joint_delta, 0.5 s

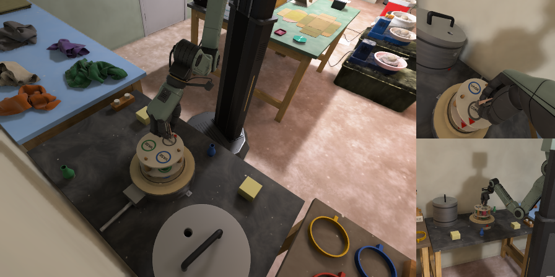R joints -44 20 108 -14 -94 19, 522 387 243, -1 0 -100, 94 34 -1, 12, tips 20 41 148, 30 72 149, 7 71 149, -14 52 68. Torso joints 668. Base. Camera 696 855 816, -38 -51 -78, -85 52 8

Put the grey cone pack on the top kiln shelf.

R499480480499542511488t501506499i500497499m500498499r500500500 B500500500
